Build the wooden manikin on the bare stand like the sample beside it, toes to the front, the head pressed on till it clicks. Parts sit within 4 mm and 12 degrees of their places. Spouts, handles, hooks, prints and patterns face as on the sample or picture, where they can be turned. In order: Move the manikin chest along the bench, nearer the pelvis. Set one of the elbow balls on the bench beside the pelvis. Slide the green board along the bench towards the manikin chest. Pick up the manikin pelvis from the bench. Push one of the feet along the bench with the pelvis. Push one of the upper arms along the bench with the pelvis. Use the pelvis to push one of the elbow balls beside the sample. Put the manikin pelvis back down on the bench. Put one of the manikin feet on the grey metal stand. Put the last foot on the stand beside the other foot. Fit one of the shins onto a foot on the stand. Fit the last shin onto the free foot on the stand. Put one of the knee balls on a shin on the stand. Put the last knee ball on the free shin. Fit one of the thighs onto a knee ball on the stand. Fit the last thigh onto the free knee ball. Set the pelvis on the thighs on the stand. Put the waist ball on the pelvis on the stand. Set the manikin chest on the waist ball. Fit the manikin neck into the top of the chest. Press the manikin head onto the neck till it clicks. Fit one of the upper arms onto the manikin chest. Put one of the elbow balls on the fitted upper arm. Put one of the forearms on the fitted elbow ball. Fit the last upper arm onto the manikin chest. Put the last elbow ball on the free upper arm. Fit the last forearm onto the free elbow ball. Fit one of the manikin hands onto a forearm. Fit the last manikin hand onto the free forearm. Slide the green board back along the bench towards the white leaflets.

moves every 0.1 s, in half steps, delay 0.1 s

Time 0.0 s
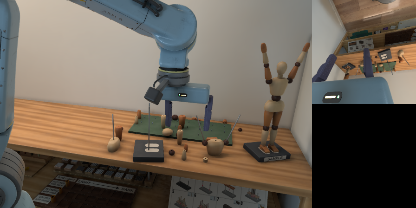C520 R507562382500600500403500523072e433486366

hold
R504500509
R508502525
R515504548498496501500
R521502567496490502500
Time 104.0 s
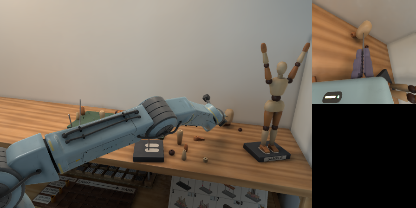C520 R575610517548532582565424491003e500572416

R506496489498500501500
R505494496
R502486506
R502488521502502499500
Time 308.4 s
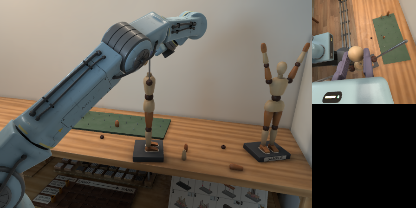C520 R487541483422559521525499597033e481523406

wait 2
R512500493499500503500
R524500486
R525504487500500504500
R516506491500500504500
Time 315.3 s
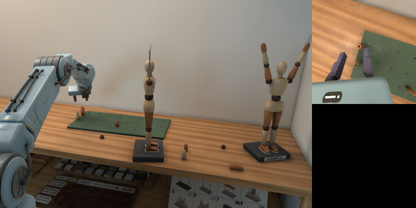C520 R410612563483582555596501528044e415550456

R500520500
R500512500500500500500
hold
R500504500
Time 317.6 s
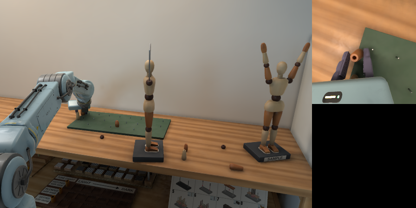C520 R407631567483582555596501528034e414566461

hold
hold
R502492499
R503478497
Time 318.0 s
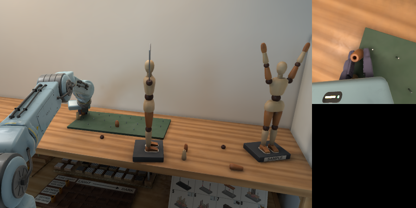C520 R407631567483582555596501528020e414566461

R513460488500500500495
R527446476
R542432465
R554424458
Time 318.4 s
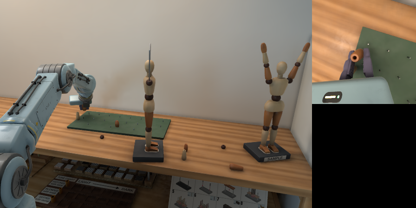C520 R411621563483582555596501528020e416557458

R562422455
R565424454
R563426454
R565424454497504499500
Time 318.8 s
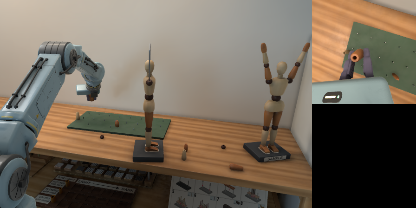C520 R424605553483582555596500528020e424538450

R567424453497510497500e525436455
R567426453494518496500
R568428450491526493500
R567426448487532490500
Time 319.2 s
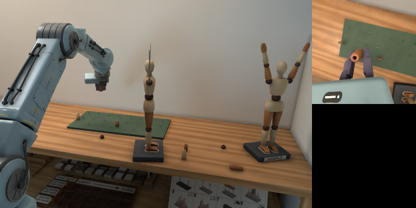C520 R439589543491584554598499519020e429524440

R566426449487534490500
R567426448485536491500
R567428447484538493500
R566426445484538493500
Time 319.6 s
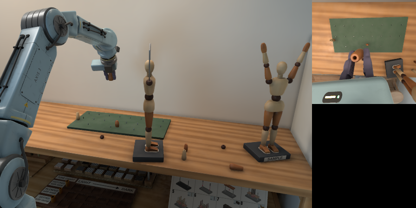C520 R453573531509589545600493494020e423515433

R564426445484536493500
R561424444484536493500
R561424444485536495500
R561424443486532497500
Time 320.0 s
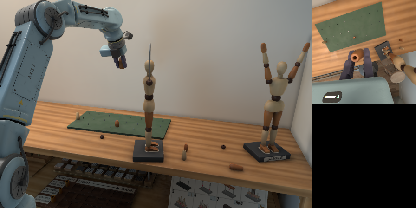C520 R467557519523593531594488468020e422512430

R561426443488526498500
R559424443491518499500
R556426447
R557430449
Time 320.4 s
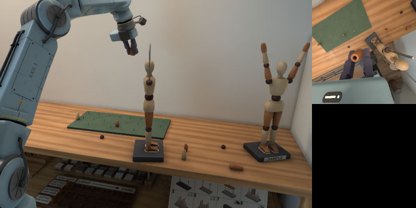C520 R480540506527594519587484454020e426510428

R551438451
R540452462
R528468473
R519482483
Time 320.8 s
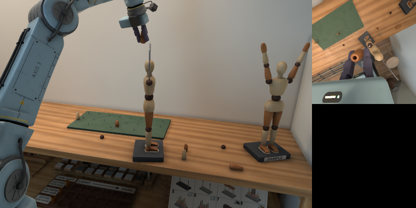C520 R490528497527594520587484454020e433508424

R513490490500502500500
R508496494
R507500495
hold
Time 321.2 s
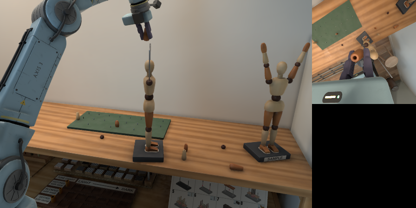C520 R493526495528594519587484453020e435508423

hold
hold
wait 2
R506502510
R514506518
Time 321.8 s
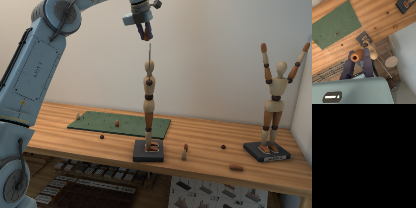C520 R493526494528594519587484453020e436508423

R515510515
R508506510
R504504505
R503506503
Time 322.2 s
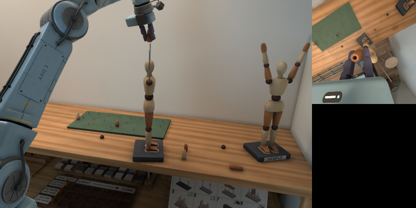C520 R495527497528594519587484453020e439512426

R501506497
R498508496
R498510496
R500510496
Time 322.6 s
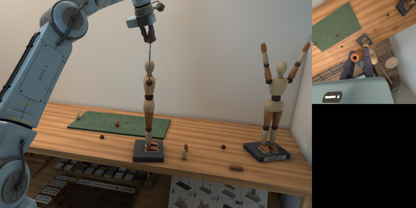C520 R496529497528594519587484453020e439511426

hold
hold
R500502500
hold
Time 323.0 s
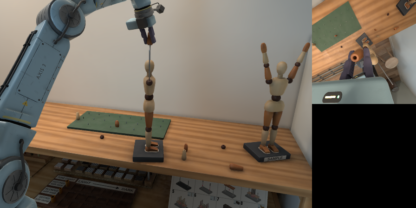C520 R496530497528594519587484453020e437510425

hold
R501510497
R501524491
R500542485
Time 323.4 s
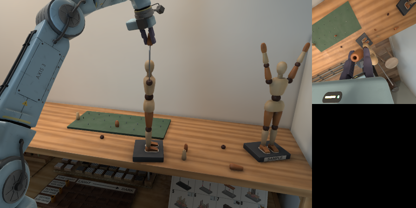C520 R496531496528594519587484453020e437510424

R500556478e480472467
R500570474
R502572473
R502562478
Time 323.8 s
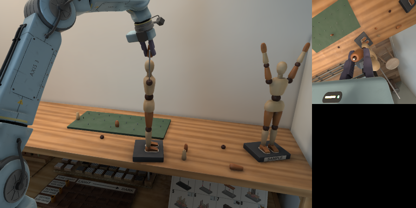C520 R496543492528594519587484453020e433504419

R501550482
R501532487
R499520492
R500512496
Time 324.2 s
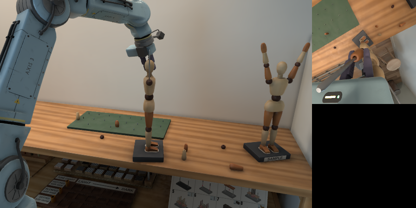C520 R496554488528594519587484453020e431502416

R501508497
hold
hold
hold
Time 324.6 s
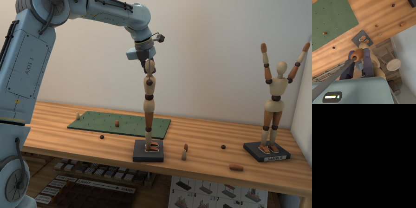C520 R496557488528594519587484453020e431502416

hold
R500500500500500500511
hold
hold
hold
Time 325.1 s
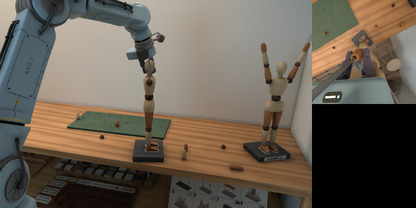C520 R496557488528594519587484453031e431502416

R500498500
R501496497
R500490496
R498480494
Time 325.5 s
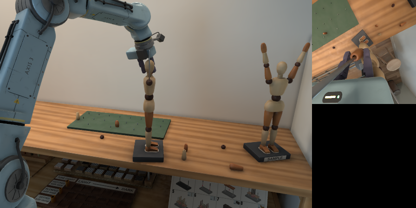C520 R496556487528594519587484453031e431502415

R487466495
R475454493
R468460490502498499500
R465488488506494500500
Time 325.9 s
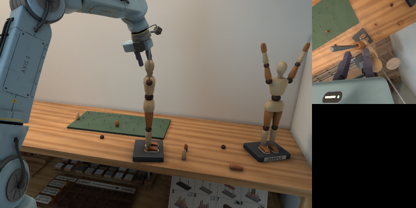C520 R493548486528594520587484454031e429500413

R463518489513486499500
R464536491519480499500
R465546495523474499500
R465552499526470500500
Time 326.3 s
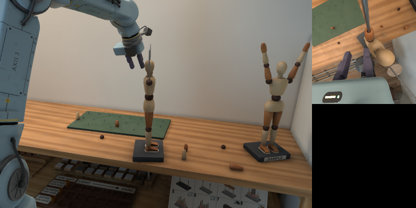C520 R485553484526591533592488463031e425494404

R466552501527470502500
R468548502527472502500
R473542503523474503500
R477536501519478505500
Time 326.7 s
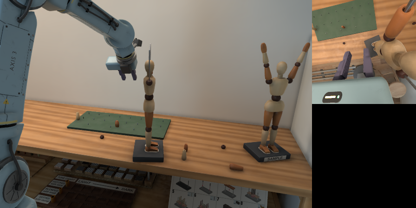C520 R477563484515582555598494482031e427491395

R479532502517482504500
R480530504517482504500
R480528504515484505500
R478530505512486504500
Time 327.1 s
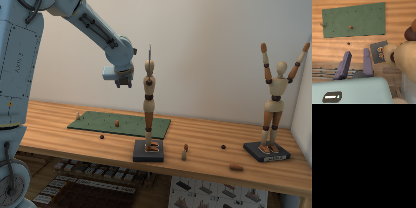C520 R472570485505575566600498495031e433491392

R474538506510488502500
R468550507506492504500
R466554507503496503500
R467552509
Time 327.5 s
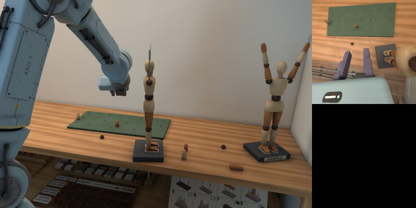C520 R466579486498571571600501502031e439493393

R470548510
R472546510
R469550513
R466556516
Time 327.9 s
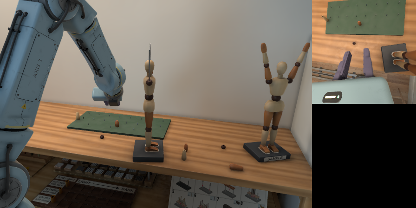C520 R460590488498570571600501503031e442495398

R460566523
R455576527
R454586534
R460588540
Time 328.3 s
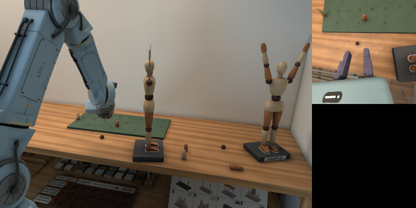C520 R451605493498570571600501503031e438501412

R468580539
R480566530
R489544522
R495530515
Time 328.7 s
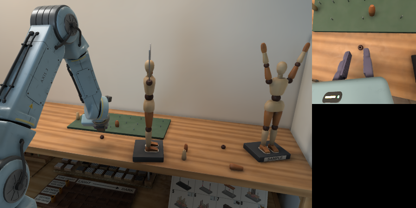C520 R445621501498570571600501502031e432513429

R498518510
R499510503
R499506503
hold
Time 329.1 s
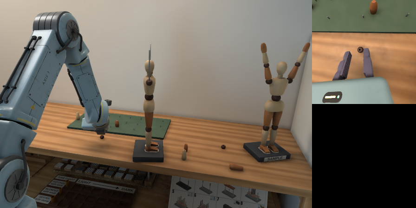C520 R445625503498570571600501502031e431517433

hold
hold
R500510504500500500497e507508506
R499520509
R498530512
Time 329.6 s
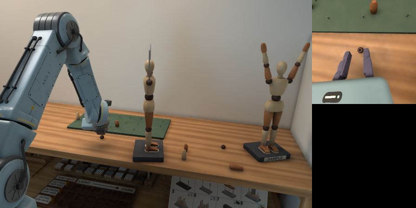C520 R444626503498570571600501502031e431517434

R495532513
R495528509
R495518504
R494510502
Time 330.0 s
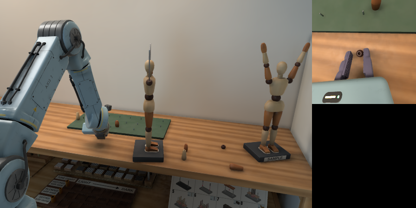C520 R444632506498570571600501502028e431523439

R494506502
R497502499
hold
hold
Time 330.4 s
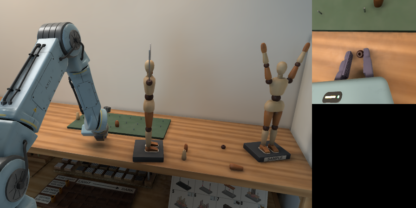C520 R443633506498570571600501502028e430524440

hold
R500500500500500500484
hold
hold
hold
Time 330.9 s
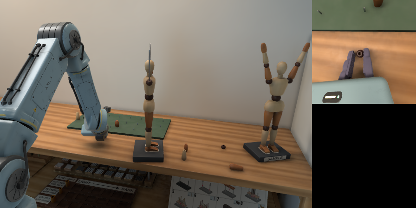C520 R443633506498570571600501502018e430524440

hold
R500500500500500500493
R500492500500500500504
R500478500
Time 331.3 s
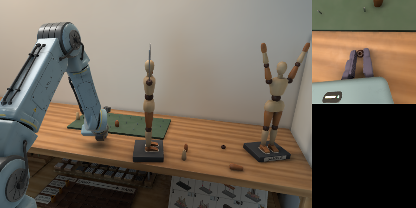C520 R443633506498570571600501502017e430524440

R501456493
R503434481
R506416467
R510408455
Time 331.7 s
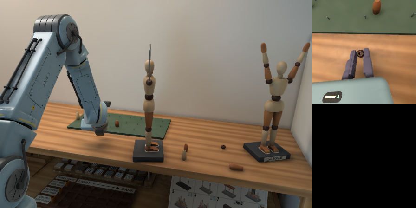C520 R443624504498570571600501502017e430517434

R515402446
R516404444
R516406446e519440395
R518410449e520450397
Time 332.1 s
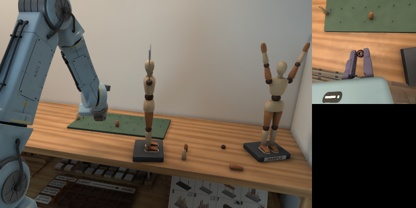C520 R446604493498570571600501502017e432501414

R519420457e516460407
R515436468
R512448478
R512458482
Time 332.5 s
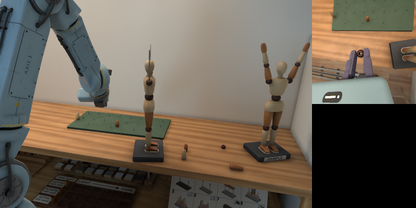C520 R449587483498570571600500503017e435492394

R511462485
R510464487498500501500
R509462485
R512460487496500500500
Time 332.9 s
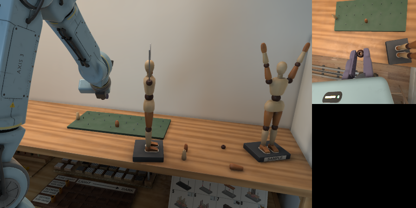C520 R452578480498571571600500503017e434489386

R514456486
R517452484494500500500
R520446485491500499500
R523438486491500499500
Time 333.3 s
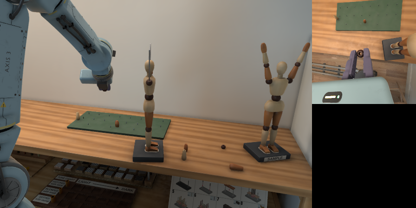C520 R455569476498573568600500503017e428487380

R530426488489500500500
R536416492487500499500
R544408501484502498500
R545410510485502500500
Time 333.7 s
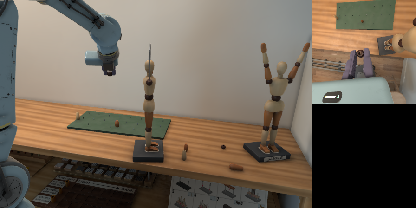C520 R461553474498578562600500503017e425486376

R544418518487500499500
R543426526488500498500
R540434533489500500500
R537448537489500500500
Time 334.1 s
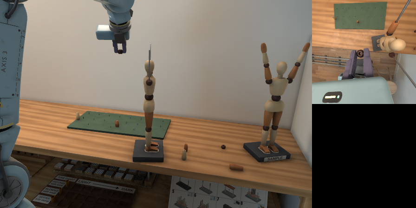C520 R470534477499584554600500502017e429487381

R536454539489500500500
R534462540491500499500
R533468543493500499500e545534562
R532474545494500500500e545538562
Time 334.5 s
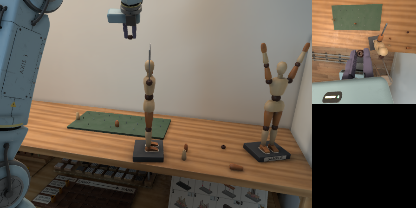C520 R478523485499588547600500501017e437492394

R532482545496502500500e543542567
R531492548497500499500
R525508539497500499500
R521526524
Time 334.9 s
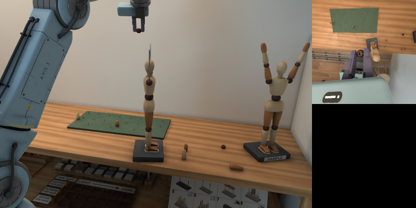C520 R485519495499590543600500501017e447502408

R511532511
R506530500
R502522495
R500512494
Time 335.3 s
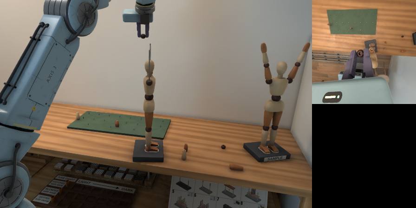C520 R488525498500591542600500501017e449504411

R499506498
R500504500
hold
hold
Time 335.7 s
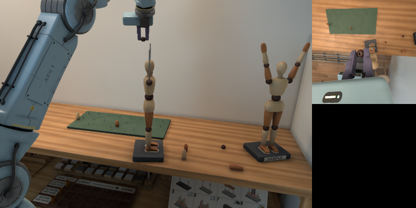C520 R488527498500590543600500501017e448503409

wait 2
R517500504
R534502508
R535506507
R521506504
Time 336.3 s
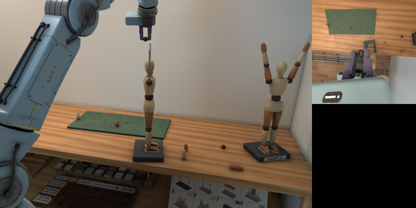C520 R492527498499590543600500501017e451505412

R512504502500500500500
R507506501
R504506498
R500506496
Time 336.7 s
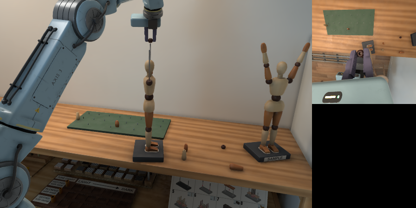C520 R495528499499591542600500501017e453508413

R500510496
R498512496
R499508498
hold
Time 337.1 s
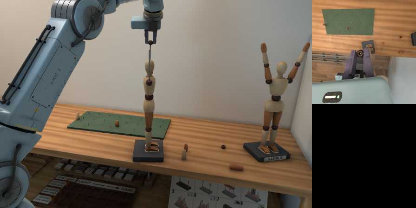C520 R495530498499591542600500501017e452506412

hold
R500510496
R499522492
R500536485
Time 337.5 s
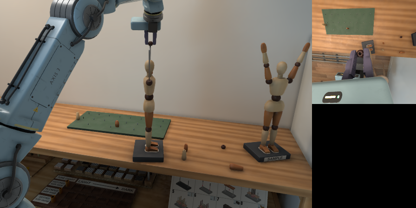C520 R495532498499591542600500501017e452506411

R499548483
R499548483
R498538486
R500528489
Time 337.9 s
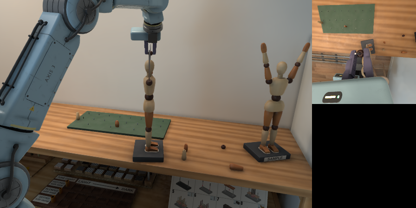C520 R495541495499591543600500501017e450502406

R501518493
R501512497
R501508497
hold
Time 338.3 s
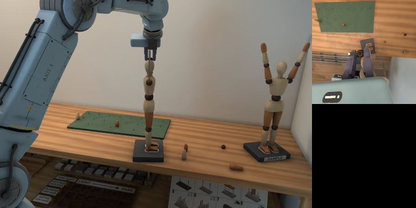C520 R495545493499591542600500501017e450501405

hold
hold
R500502500501500502513
hold
hold
